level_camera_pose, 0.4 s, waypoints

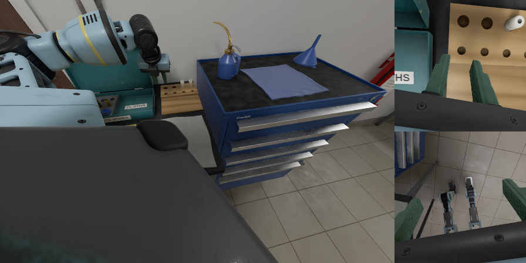R 368 49 40, 1 100 1, 58 0 -81, 110. L -165 296 564, -1 92 39, 100 0 4, 29. Base. Head 54 49. Camera 394, 0 75 66, 100 0 0
R592512260501600501558500419110 L459574391499592539600500504029 B500500500 E500500

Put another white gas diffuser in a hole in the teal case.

L480579413511592538596500474029
